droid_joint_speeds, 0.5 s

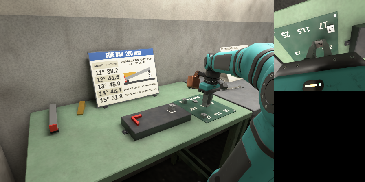R joints 56 -23 126 0 77 -40, 257 -294 53, 0 -1 -100, 28 96 -1, 23. Camera -5 513 447, 64 -66 -39, -71 -70 2

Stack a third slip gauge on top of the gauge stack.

[-0.63, -0.10, -0.09, 0.00, 0.20, 0.63, 1.00]
